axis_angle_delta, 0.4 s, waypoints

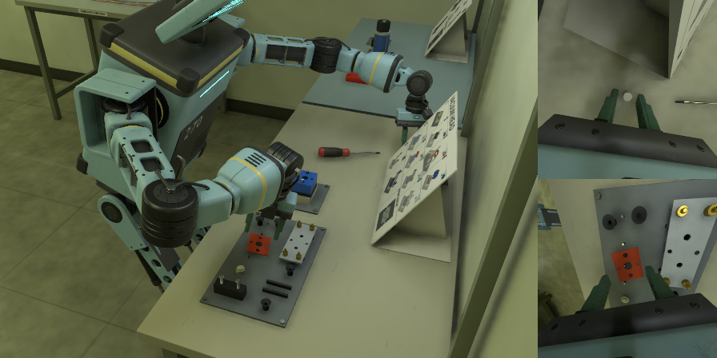R 364 -207 62, -21 -4 -98, 95 21 -22, 62. L 649 380 29, 5 -20 -98, -97 -26 0, 32. Base. Camera 694 -1068 856, -28 77 -57, 94 35 1

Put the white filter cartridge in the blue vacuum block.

right position: 0.0 0.0 0.0
left position: 0.0 0.0 0.0; gripper: 0.0
base: 0.0 0.0 0.0
